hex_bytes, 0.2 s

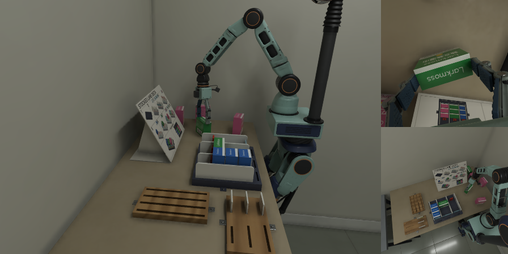R 83 499 1450, 4 99 -12, 37 -12 -92, 107. Base. Camera 570, 1 35 94, 100 -2 0

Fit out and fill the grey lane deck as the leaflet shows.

80080080080080080041C800800800
